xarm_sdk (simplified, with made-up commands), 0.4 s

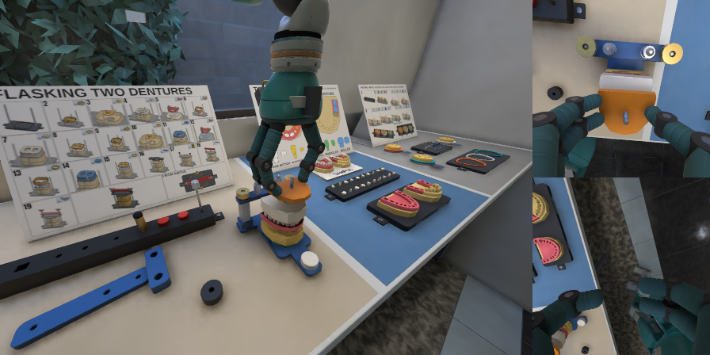R 333 -360 1042, 0 0 -100, -93 -36 0, 34, tips 0 -27 130, 12 25 130, -12 25 131. L 448 -33 935, -1 1 -100, 52 -85 -2, 45, tips 0 35 145, 12 -29 146, -12 -26 146. Base. Head 0 28. Camera 199 0 1070, 88 0 -47, 0 -100 0
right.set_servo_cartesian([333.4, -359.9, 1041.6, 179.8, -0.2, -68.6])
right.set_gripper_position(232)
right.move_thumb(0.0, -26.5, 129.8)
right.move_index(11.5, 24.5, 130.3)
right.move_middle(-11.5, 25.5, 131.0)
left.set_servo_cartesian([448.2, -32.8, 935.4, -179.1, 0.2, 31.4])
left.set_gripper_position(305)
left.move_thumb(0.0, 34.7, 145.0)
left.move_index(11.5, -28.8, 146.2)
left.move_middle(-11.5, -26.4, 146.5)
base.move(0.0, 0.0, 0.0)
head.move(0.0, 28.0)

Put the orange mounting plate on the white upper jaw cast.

right.set_servo_cartesian([333.3, -360.0, 1041.5, 179.8, -0.2, -68.6])
right.set_gripper_position(233)
right.move_thumb(0.0, -26.2, 129.7)
right.move_index(11.5, 24.8, 130.4)
right.move_middle(-11.5, 25.2, 130.9)
left.set_servo_cartesian([449.4, -31.8, 930.9, -179.4, -0.3, 30.9])
left.set_gripper_position(205)
left.move_thumb(0.0, 25.3, 143.2)
left.move_index(11.5, -21.0, 144.4)
left.move_middle(-11.5, -19.4, 144.7)
